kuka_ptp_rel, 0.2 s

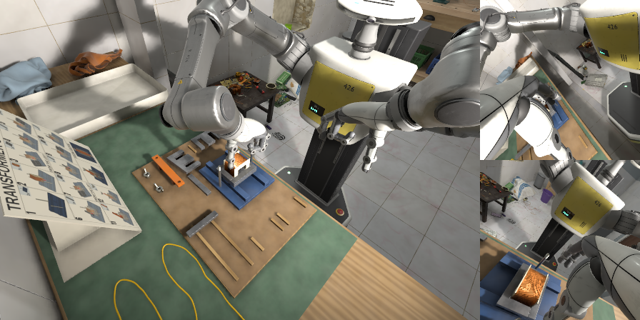R joints 123 30 -125 71 -14 97 39, 533 -8 147, -1 -2 -100, -100 4 1, 88, tips 10 -2 134, 25 103 136, 7 103 136, -11 44 71. L joints 110 89 -70 126 149 -70 -35, 413 191 244, 0 -1 -100, 14 99 -1, 103, tips 9 9 133, 26 -111 135, 7 -111 135, -11 -44 71. Torso joints 562. Base. Camera 844 303 602, -46 -49 -74, -75 66 3

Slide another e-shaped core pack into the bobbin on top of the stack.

R: PTP_REL {A1 0.64, A2 3.14, A3 -0.61, A4 0.22, A5 1.40, A6 -0.85, A7 3.68}
R: GRIP(88.3)
R: SET_thumb({thumb_x 0.3, thumb_y 0.3, thumb_z 0.0})
R: SET_index({index_x 0.0, index_y 1.0, index_z 0.0})
R: SET_middle({middle_x 0.0, middle_y -0.9, middle_z 0.0})
L: PTP_REL {A1 0.01, A2 -0.06, A3 -0.01, A4 -0.04, A5 -0.02, A6 -0.01, A7 0.03}
L: GRIP(103.5)
